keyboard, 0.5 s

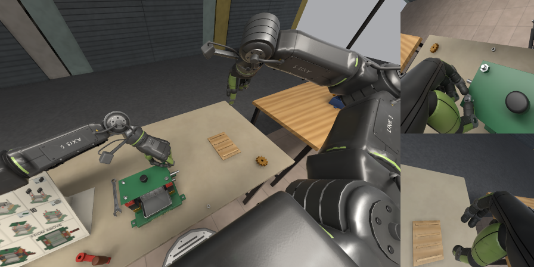R 111 262 422, -1 100 1, 12 -1 99, 38, tips 15 21 124, 23 74 125, 6 73 125, -10 40 66, -21 39 59. L -144 461 259, 0 100 -1, -99 1 13, 4, tips 17 -33 107, 18 -60 108, 6 -43 74, -10 -40 66, -22 -39 59. Base. Head -28 47. Camera 1419, 0 73 68, 100 0 0

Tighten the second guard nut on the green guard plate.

R> x1 L> d1 f1 e8 x4 thumb 1 -7 -4 index 1 7 -4 middle 0 0 -3 ring 0 0 -2 little 1 -1 -2
